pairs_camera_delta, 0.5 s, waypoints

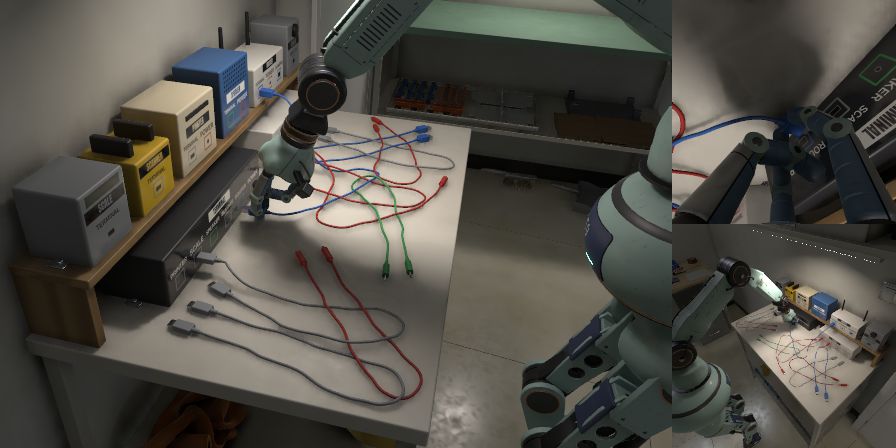R -123 -28 1021, -40 73 56, -90 -42 -11, 22, tips 0 28 102, 14 4 148, -14 4 148. Base. Camera 565, 4 -84 -54

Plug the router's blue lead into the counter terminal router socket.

position x=+0 y=-5 z=+8 rotation rx=-1.4 ry=+0.7 rz=+0.5 grip=-15 thumb thumb_x=+0 thumb_y=+0 thumb_z=+0 index index_x=-14 index_y=-1 index_z=-6 middle middle_x=+14 middle_y=-2 middle_z=-6 | base forward=+0 left=+0 turn_left=+0.0
